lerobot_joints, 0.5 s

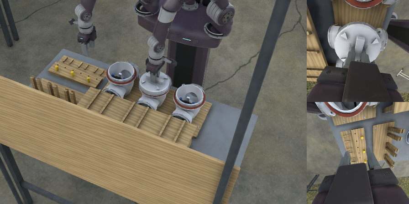R joints 34 8 49 94 0 29 -124, 337 -377 238, -1 0 -100, 100 0 -1, 50. L joints -37 24 39 99 1 18 -60, 332 -15 185, 0 0 -100, -99 11 0, 20. Torso joints 832. Base. Camera 1574 491 1559, -61 -25 -76, -41 91 3
{"right_j1.pos": 34.2, "right_j2.pos": 8.4, "right_j3.pos": 49.2, "right_j4.pos": 94.2, "right_j5.pos": -0.2, "right_j6.pos": 28.7, "right_j7.pos": -124.1, "right_grip.pos": 53, "left_j1.pos": -36.8, "left_j2.pos": 24.4, "left_j3.pos": 39.3, "left_j4.pos": 98.8, "left_j5.pos": 0.6, "left_j6.pos": 17.6, "left_j7.pos": -60.1, "left_grip.pos": 21, "t1.pos": 831.9, "forward.pos": 0.0, "left.pos": 0.0, "turn_left.pos": 0.0}

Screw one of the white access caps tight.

{"right_j1.pos": 34.2, "right_j2.pos": 8.4, "right_j3.pos": 49.2, "right_j4.pos": 94.2, "right_j5.pos": -0.2, "right_j6.pos": 28.7, "right_j7.pos": -124.2, "right_grip.pos": 53, "left_j1.pos": -36.8, "left_j2.pos": 24.2, "left_j3.pos": 39.4, "left_j4.pos": 99.0, "left_j5.pos": 0.4, "left_j6.pos": 16.9, "left_j7.pos": -124.1, "left_grip.pos": 0, "t1.pos": 832.0, "forward.pos": 0.0, "left.pos": 0.2, "turn_left.pos": 0.0}
